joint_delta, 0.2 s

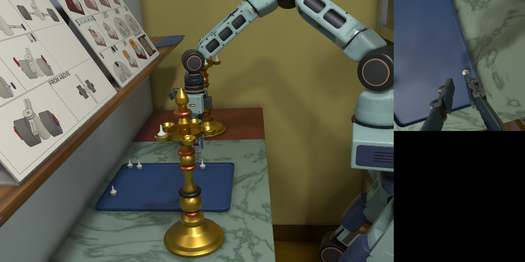R joints 27 50 41 92 -39 53 20, 574 9 100, 1 1 -100, 13 -99 -1, 25. Torso joints 364. Base. Camera 110 1185 630, 34 -87 -36, -94 -34 -7

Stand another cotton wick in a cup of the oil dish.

R504510485498491487498500
